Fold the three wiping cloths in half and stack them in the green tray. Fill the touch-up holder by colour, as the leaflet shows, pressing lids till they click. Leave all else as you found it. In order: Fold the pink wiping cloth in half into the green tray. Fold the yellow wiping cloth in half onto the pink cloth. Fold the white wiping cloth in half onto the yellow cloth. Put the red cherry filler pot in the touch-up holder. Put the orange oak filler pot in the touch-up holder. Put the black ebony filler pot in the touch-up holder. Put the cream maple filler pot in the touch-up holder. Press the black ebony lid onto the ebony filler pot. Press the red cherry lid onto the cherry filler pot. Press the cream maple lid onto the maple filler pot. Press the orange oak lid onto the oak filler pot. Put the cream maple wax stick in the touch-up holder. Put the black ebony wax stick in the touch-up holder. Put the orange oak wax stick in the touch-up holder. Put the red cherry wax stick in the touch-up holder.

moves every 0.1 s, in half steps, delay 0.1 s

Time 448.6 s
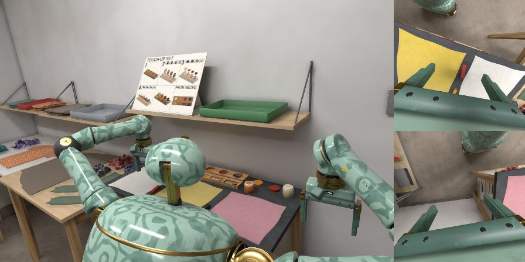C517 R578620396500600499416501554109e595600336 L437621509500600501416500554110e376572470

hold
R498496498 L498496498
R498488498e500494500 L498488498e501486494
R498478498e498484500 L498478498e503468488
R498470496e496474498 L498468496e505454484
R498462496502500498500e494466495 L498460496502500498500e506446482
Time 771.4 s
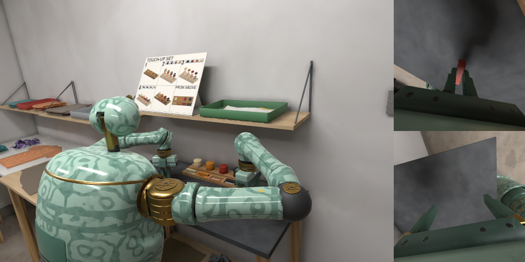C517 R536633456500600500439500421109e549590386 L453643526498599485599501490015e386596553

L566498502502464498500
L566498502500464498500
L566498502500462498500
L566498502500462500500
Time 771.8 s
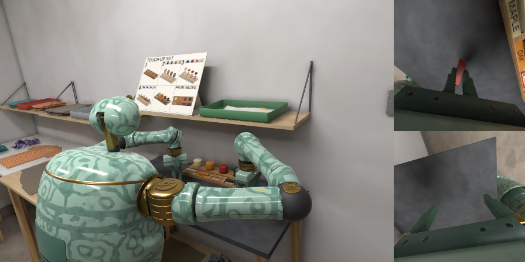C517 R536633456500600500439500421109e549590386 L467643526502599485599501516015e396595552

L568498504502464500500
L568498504502464498500
L570498506502464498500
L570498508500464498500
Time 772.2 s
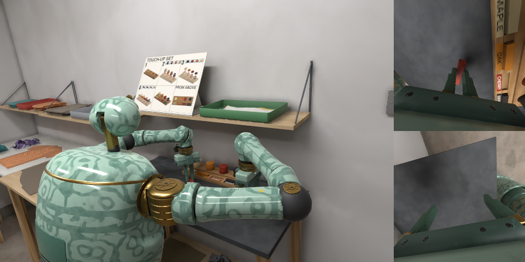C517 R536633456500600500439500421109e549590386 L482642527505599486591501542015e408593548

L569500510500464498500
L571500512502464498500
L571500514502464498500
L569500514502466498500
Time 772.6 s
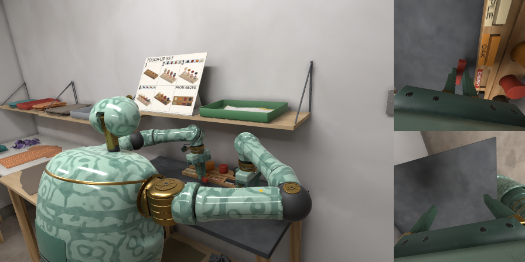C517 R536633456500600500439500421109e549590386 L497642529508599488576502565015e420592541

L553500513502474498500
L535500509502482498500
L518498506
L506498501
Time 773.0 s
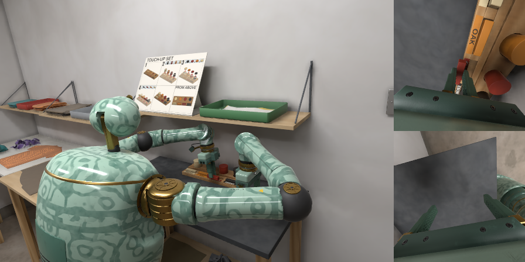C517 R536633456500600500439500421109e549590386 L508643532511599490562501579015e430591533

L500498498500500498500
hold
hold
hold
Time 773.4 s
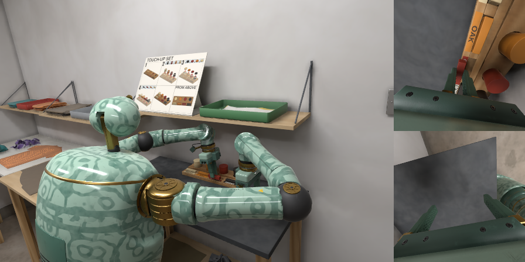C517 R536633456500600500439500421109e549590386 L509643532512599491561500579015e430591533

L502500504
L503500506
L507500511
L511500513
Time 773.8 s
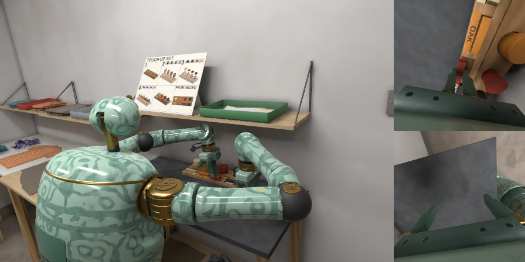C517 R536633456500600500439500421109e549590386 L510643533512599490561501579015e431591533

L513502515
L511504513
L507506511
L503504506
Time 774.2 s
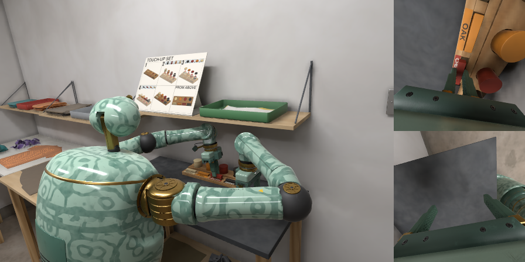C517 R536633456500600500439500421109e549590386 L512644536511599490561501579015e434592529

hold
hold
L500498500
hold
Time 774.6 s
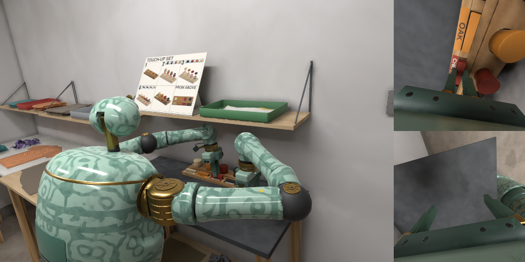C517 R536633456500600500439500421109e549590386 L513644537512599490561500579015e435593528

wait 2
L498500500
L498502500
L500506500
L500508500
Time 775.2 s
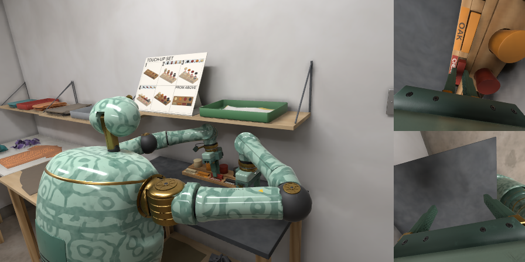C517 R536633456500600500439500421109e549590386 L513645537512599490561500579015e435593528

L500508500
L498506500
L498506498
L498504498
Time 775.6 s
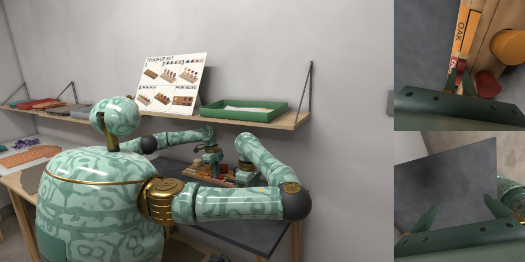C517 R536633456500600500439500421109e549590386 L513646537512599491561500579015e435594528

L498504500
L500498500
hold
hold
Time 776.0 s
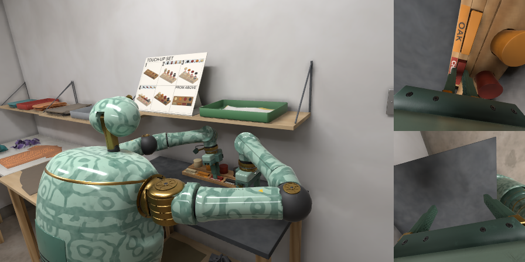C517 R536633456500600500439500421109e549590386 L513647537512599490561500579015e435594528

hold
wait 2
L498500498500500500510
L498500500500500500509
L498498500
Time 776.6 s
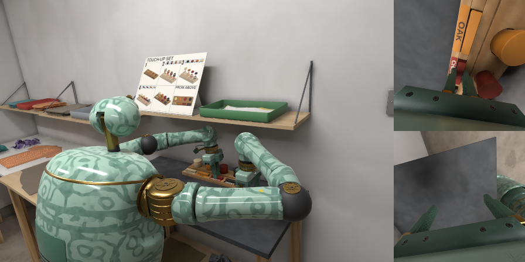C517 R536633456500600500439500421109e549590386 L513647537512599491561500579015e435594528

hold
hold
L498486500
L494474497500500500505
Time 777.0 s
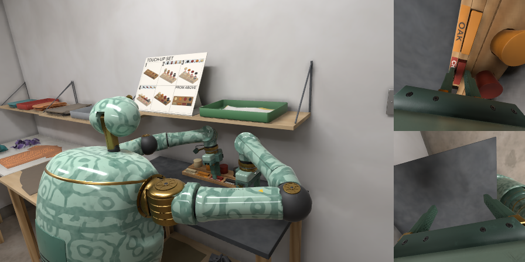C517 R536633456500600500439500421109e549590386 L513647537512599490561500579024e435594528

L475474490
L451484482500500500504
L435492480
L433496480498500502509
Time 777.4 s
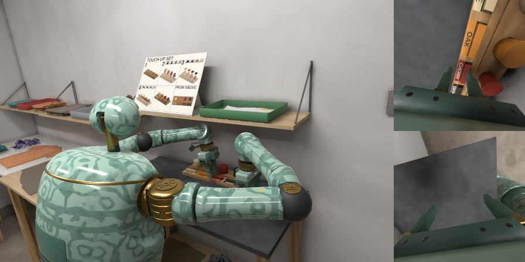C517 R536633456500600500439500421109e549590386 L506642535512599491561500579033e429592534

L433496480
L433496480500500502509
L433496482
L433496484498500500510
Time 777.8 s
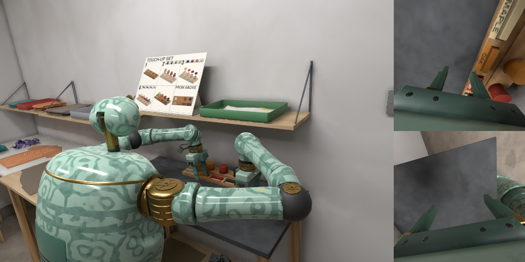C517 R536633456500600500439500421109e549590386 L492642531512599491561500579051e416591544

L433498484
L431498486498500502509
L431498488
L433496488500500502510
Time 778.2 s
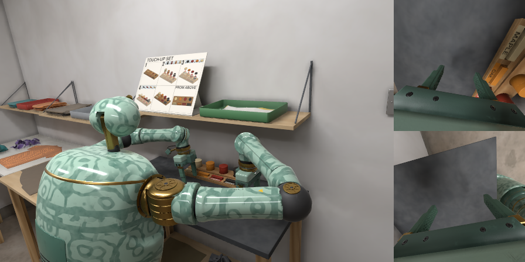C517 R536633456500600500439500421109e549590386 L478641528512599491561500580070e403590550

L433496490
L432494492498500502513
L432490494
L432486494500502502512
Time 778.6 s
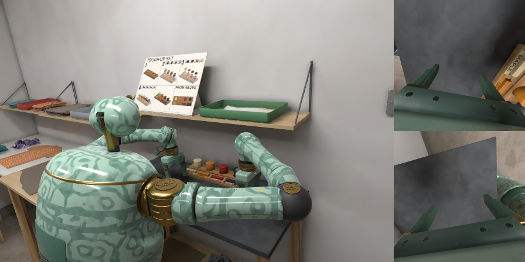C517 R536633456500600500439500421109e549590386 L464640526512599491560500580093e391589553

L434480498
L438476499500500500505
L454480500
L468486501
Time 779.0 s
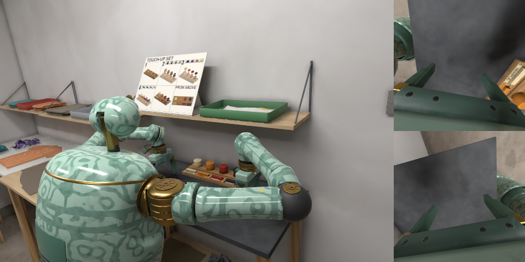C517 R536633456500600500439500421109e549590386 L451636526512599491561499580110e378587554

L484494501
hold
hold
hold
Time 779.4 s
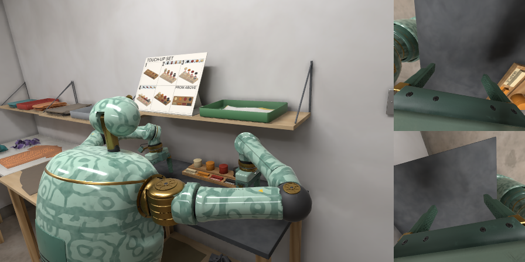C517 R536633456500600500439500421109e549590386 L448635526512599491561500579110e373586554

hold
hold
hold
hold
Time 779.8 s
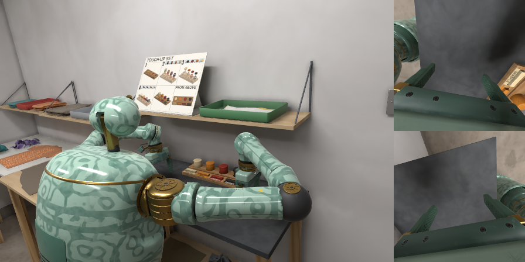C517 R536633456500600500439500421109e549590386 L448635526512599491561500579110e373586554

hold
hold
hold
hold
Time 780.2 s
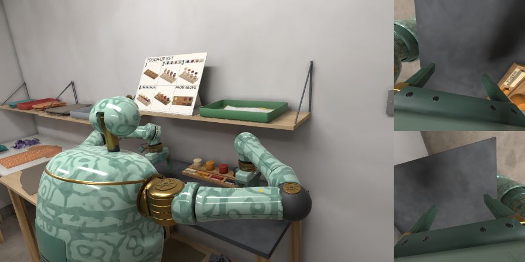C517 R536633456500600500439500421109e549590386 L448635526512599491561500579110e373586554

done
